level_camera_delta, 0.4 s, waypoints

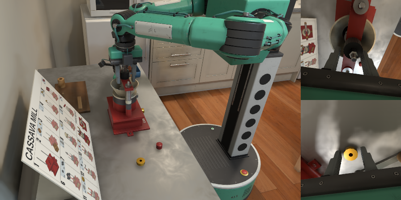R -113 641 1022, -1 100 1, 9 -1 100, 43. L -71 446 815, 0 100 1, 96 0 29, 46. Camera 655, 3 55 84, 100 -5 0

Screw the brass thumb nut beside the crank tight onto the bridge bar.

R499500500500500500460 L500500500500500500500
